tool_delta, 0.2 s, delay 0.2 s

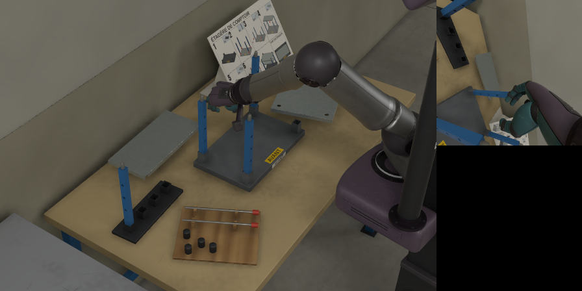R 20 1235 1682, 19 79 59, -95 0 31, 37, tips 15 21 124, 23 73 125, 6 73 125, -9 40 66, -21 39 60. Base. Camera 1564, 0 63 77, 100 0 0

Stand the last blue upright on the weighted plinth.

R590558436467500460499t500500500i500500500m500500500r500500500l500500500 B500500500
